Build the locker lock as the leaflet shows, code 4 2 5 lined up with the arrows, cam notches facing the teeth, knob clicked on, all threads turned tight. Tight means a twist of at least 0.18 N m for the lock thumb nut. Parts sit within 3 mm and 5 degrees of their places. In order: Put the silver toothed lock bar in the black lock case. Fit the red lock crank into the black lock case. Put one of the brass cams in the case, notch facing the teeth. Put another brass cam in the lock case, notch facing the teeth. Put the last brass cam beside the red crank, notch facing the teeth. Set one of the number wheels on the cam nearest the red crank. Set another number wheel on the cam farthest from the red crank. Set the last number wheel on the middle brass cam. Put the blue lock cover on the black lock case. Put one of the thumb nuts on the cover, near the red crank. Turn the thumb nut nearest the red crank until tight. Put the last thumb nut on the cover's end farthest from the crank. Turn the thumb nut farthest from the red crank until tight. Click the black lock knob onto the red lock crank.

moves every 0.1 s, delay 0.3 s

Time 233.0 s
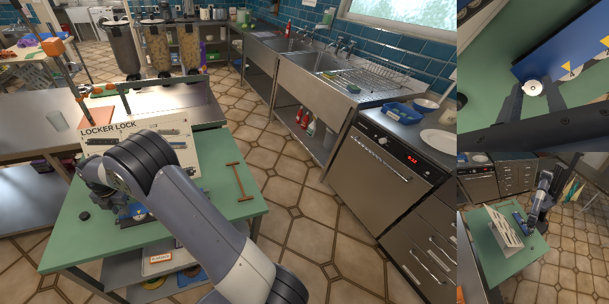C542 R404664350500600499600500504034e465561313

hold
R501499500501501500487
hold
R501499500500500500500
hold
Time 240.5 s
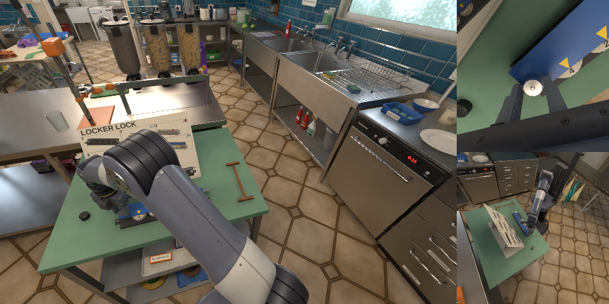C542 R404664349500600499600500494034e466561313

hold
hold
R501499499500501500487
hold
hold
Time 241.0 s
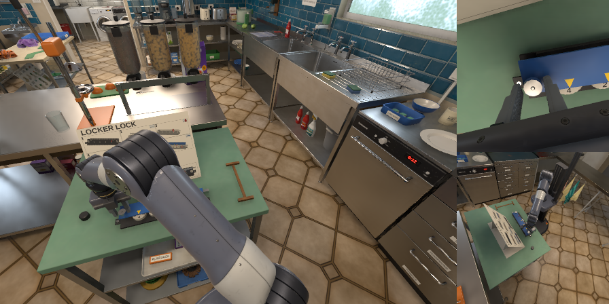C542 R404664350500600500592500539034e465561313

hold
R501499500500504501500
R501499500500522501495
R501499500500541500500
R501499500500549500500
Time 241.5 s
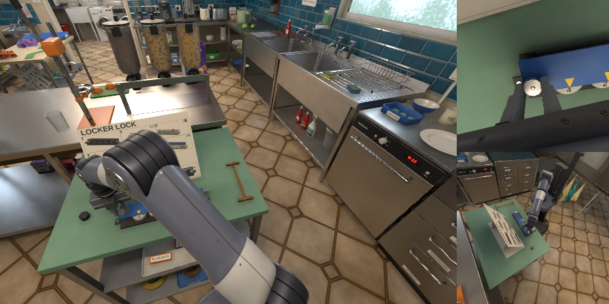C542 R404664349500600500592500539025e465561313

R501500500500551500500
R501500500499552500500
R501500500499553500500
R501500500500552500500
R501500500500552500500
